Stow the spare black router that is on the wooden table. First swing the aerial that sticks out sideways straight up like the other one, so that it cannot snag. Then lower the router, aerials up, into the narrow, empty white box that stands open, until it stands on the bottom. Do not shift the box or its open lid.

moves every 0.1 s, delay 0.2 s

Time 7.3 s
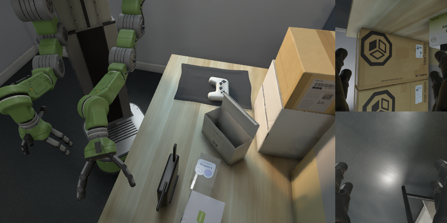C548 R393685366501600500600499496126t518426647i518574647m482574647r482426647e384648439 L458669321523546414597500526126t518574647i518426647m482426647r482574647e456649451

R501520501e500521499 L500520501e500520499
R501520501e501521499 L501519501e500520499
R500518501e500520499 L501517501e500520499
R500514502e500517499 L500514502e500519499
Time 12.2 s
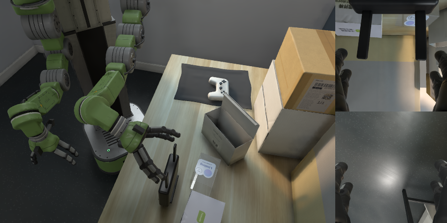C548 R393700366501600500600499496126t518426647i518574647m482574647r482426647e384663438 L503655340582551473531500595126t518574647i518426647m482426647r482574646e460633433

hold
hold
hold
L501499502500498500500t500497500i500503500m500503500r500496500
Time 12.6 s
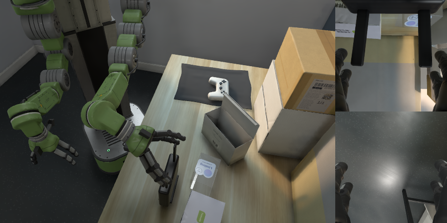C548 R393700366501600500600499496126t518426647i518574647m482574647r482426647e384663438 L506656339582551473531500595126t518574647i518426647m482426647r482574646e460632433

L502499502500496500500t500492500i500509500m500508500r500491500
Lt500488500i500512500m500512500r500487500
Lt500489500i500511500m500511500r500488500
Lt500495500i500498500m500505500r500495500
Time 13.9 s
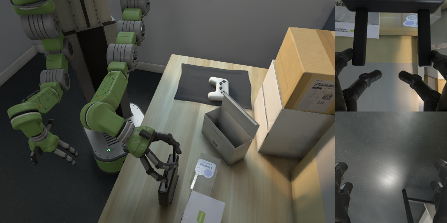C548 R393700366501600500600499496126t518426647i518574647m482574647r482426647e384663438 L506657339582551476528500596110t518564647i518438647m482482644r482516643e460628431

Lt500490501i500519501m500481502r500518502
L500494502t500483502i500529501m500497500r500503500
L501484503t500473501i500543498m500517497r500484496
L501470505t500466500i500551495m500528494r500473493
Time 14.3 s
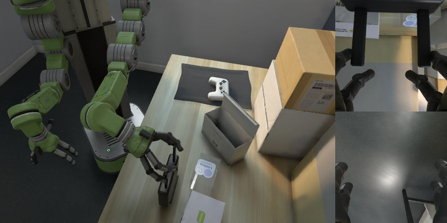C548 R393700366501600500600499496126t518426647i518574647m482574647r482426647e384663438 L506657339582551476528500596111t518564646i518437646m482461647r482537647e460628431

L501458507r500478494
L501450508m500511497r500489497
L502446508m500502501r500499501
L502448509
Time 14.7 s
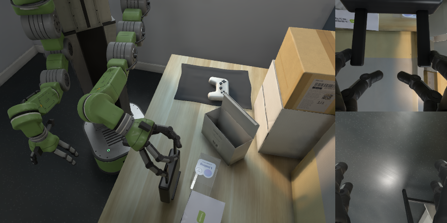C548 R393700366501600500600499496126t518426647i518574647m482574647r482426647e384663439 L506643340582551476528500596109t519562646i518437646m482485642r482513641e461624432

L502452508
L502461507
L501472505
L500485504
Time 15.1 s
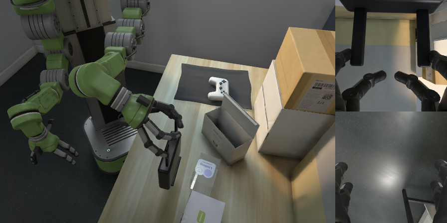C548 R393700366501600500600499496126t518426647i518574647m482574647r482426647e384663438 L507620343582551476528500596109t519562646i518437645m482485644r482514642e461613431

hold
hold
hold
L504498505500498500500
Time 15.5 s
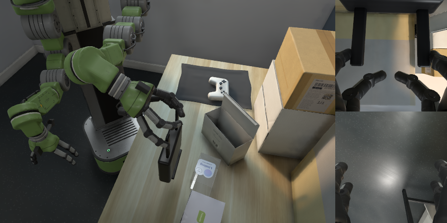C548 R393700366501600500600499496126t518426647i518574647m482574647r482426647e384663438 L507617343582552476528500596109t519562645i518437645m482485644r482514642e461611431

L507498508500497500500
L512498513499495500500
L517498517499492500500
L524498521500489500500
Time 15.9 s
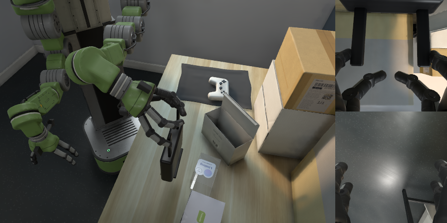C548 R393700366501600500600499496126t518426647i518574647m482574647r482426647e384663438 L510617346583551480524500597109t519562645i518437645m482485644r482514642e462611431

L529498525500487500500
L533497530500484500500
L537497533500482500500
L539497535500482500500
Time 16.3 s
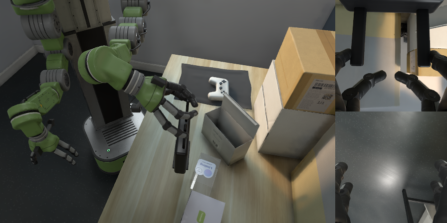C548 R393700366501600500600499496126t518426647i518574647m482574647r482426647e384663438 L520617354586551493508500600109t519562645i518437645m482485644r482514642e468611431

L540498535500483501500
L539499535500483501500
L538500534500484500500
L536501532500486500500
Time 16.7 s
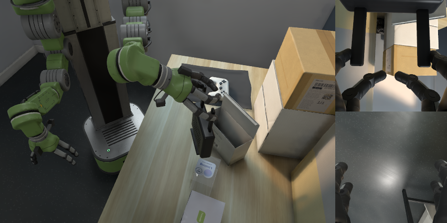C548 R393700366501600500600499496126t518426647i518574647m482574647r482426647e384663438 L539616371584552518479500598109t519562645i518437645m482485644r482514642e477608432

L533501530500487500500
L528502527500489500500
L524503523500492500500
L519502518500494500500
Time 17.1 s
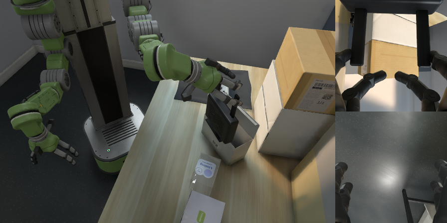C548 R393700366501600500600499496126t518426647i518574647m482574647r482426647e384663438 L552617382579551533462500592109t519562645i518437645m482485644r482514642e487608434

L514501514500495500500
L509500511500497500500
L505499508500498500500
hold
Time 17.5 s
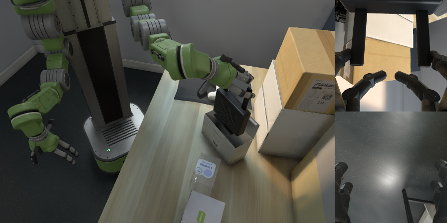C548 R394700366501600500600499496126t518426647i518574647m482574647r482426647e384663438 L560618388576551540454500589109t519562645i518437645m482485644r482514642e491608435

hold
L499499502
hold
Li501551496r500499500
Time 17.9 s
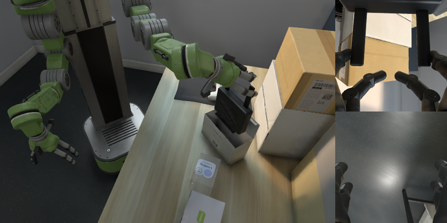C548 R393700366501600500600499496126t518426647i518574647m482574647r482426647e384663438 L561618389576551541453500588109t519562645i518437645m482485644r482514642e491608435

Li501551496
Li501551496
L499499503i501551496
Li501551496
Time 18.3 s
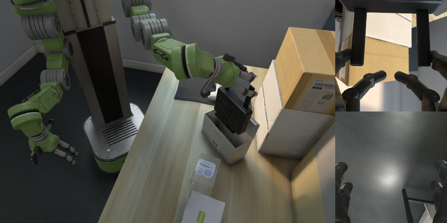C548 R393700366501600500600499496126t518426647i518574647m482574647r482426647e384663438 L561618389576551541453500588109t519562645i518437646m482485644r482513642e491608435

Li501551496
Li501551496
Li502551496
L499502502i502551496
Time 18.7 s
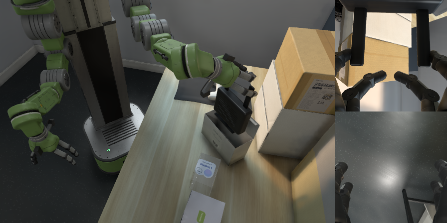C548 R393700366501600500600499496126t518426647i518574647m482574647r482426647e384663438 L561618390576551541453500588109t519562645i518437646m482485644r482513642e491608435

L499509503i502551496
L499516503i502551496
L500519503i502551496e501517499
L500522502i502551496e501517499
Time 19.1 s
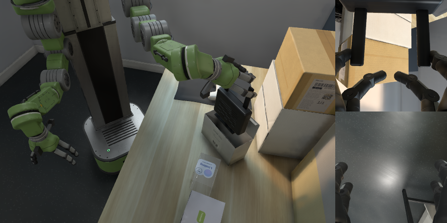C548 R393700366501600500600499496126t518426647i518574647m482574647r482426647e384663438 L561621390576551540453500588109t519562645i518437646m482485644r482513642e491612435

Re500500498 L499526502i502551496e500519500
L499529502t499468501i502551496
L499532502i502551496
L499533502i502551496
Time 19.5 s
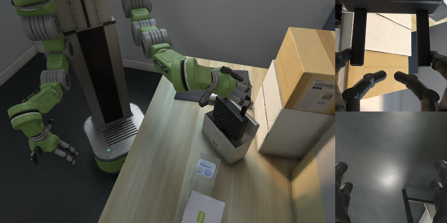C548 R394700366501600500600499496126t518426647i518574647m482574647r482426647e384663438 L561632390576551541453500588109t519562645i518437646m482485644r482513642e491621436

R500499501 L499533501i502551496
L499529501i502551496
L499522502i502551496
L499516502i502551496
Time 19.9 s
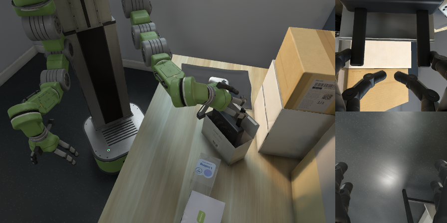C548 R394700366501600500600499496126t518426647i518574647m482574647r482426647e384663438 L561648390576551541453500588109t518562646i518437646m482485644r482513642e491630437

L499511502i502551496
L499509502i502551496
L500507501i502551496
L500504501i502551496
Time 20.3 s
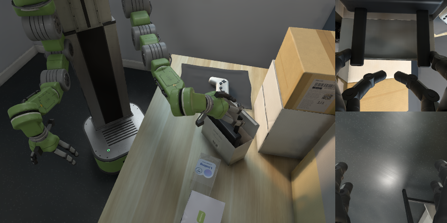C548 R394700366501600500600499496126t518426647i518574647m482574647r482426647e384663438 L561655390576551541453500588109t518562646i518437646m482485644r482513642e490633438

Li501551496
Li501551496
Li501551496
Li501551496
L500501502t500484502i501527502
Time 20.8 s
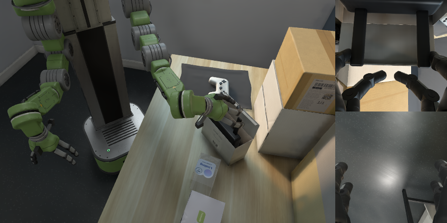C548 R393700366501600500600499496126t518426647i518574647m482574647r482426647e384663438 L561656390576551541453500588109t518562646i518437645m482485644r482513642e490633438

Lt501500500i500500501
Lt500501500i500499500m500499500r500501500
Lt500502500i500499500m500498500r500502500
Lt500502500i500499500m500497500r500503500
Lt500502500i500498500m500496500r500504500
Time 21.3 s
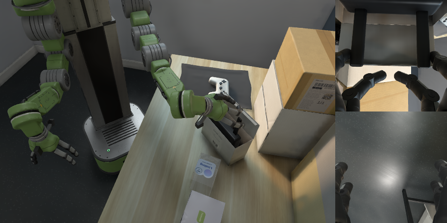C548 R393700366501600500600499496126t518426647i518574647m482574647r482426647e384663438 L561656390576551540453500588115t518565645i518434645m482484644r482514642e490633438

Lt500503500i500493501m500485502r500516503
Lt500506501i500492501m500473503r500529504
Lt501508501m500464503r500538504
Lt501504502i500499501m500460501r500541502
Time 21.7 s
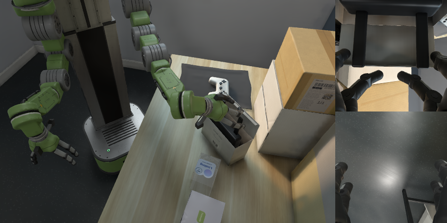C548 R393700366501600500600499496126t518426647i518574647m482574647r482426647e384663438 L561656390576551540453500588125t518569645i518427646m482472646r482527645e490633438

Lt501504500m500466499r500531500
Lt500502500r500522499
Lm500490499
Lt500499500
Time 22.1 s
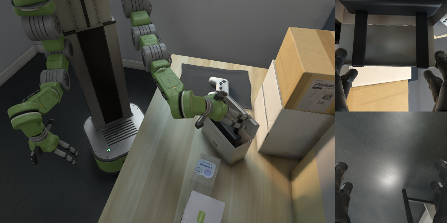C548 R393700366501600500600499496126t518426647i518574647m482574647r482426647e384663438 L561656390576551540453500588126t519575646i518426647m482429647r482569647e490633438

hold
hold
L496497499
L489492496
L482485494
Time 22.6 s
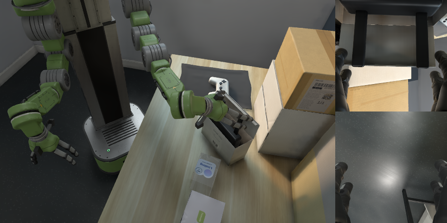C548 R394700366501600500600499496126t518426647i518574647m482574647r482426647e384663438 L560656389576551540453500588126t519574646i518426647m482426647r482574647e490633437

L476479496
L473474499
L473472504
L476473506
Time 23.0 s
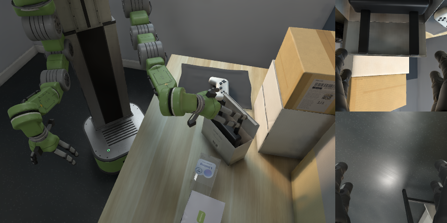C548 R393700366501600500600499496126t518426647i518574647m482574647r482426647e384663438 L551648387576551540453500588126t519574646i518426647m482426647r482574647e485629436

L483480506
L491489505
L498496503
hold
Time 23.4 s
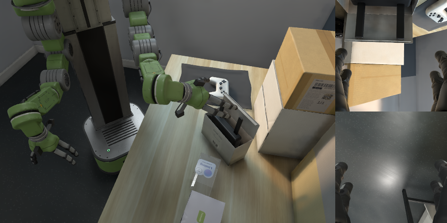C548 R393700366501600500600499496126t518426647i518574647m482574647r482426647e384663438 L543639389576551540453500588126t519574646i518426647m482426647r482574647e481627437

hold
hold
hold
hold
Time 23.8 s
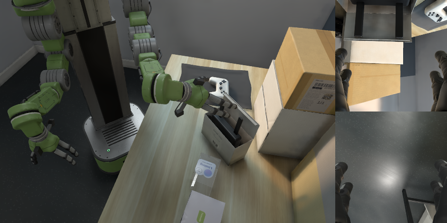C548 R393700366501600500600499496126t518426647i518574647m482574647r482426647e384663438 L543639389576551540453500588126t519574646i518426647m482426647r482574647e481627437

hold
hold
hold
hold
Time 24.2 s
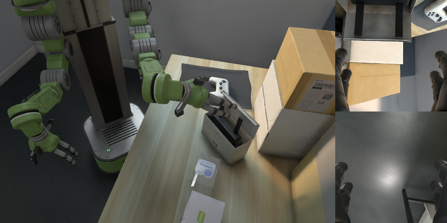C548 R393700366501600500600499496126t518426647i518574647m482574647r482426647e384663438 L543639389576551540453500588126t519574646i518426647m482426647r482574647e481626437

hold
hold
hold
hold
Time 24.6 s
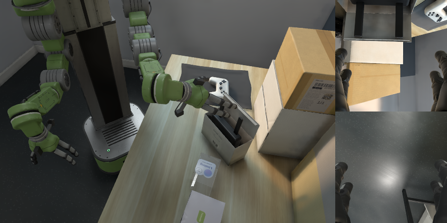C548 R393700366501600500600499496126t518426647i518574647m482574647r482426647e384663438 L543639389576551540453500588126t519574646i518426647m482426647r482574647e481626437

done
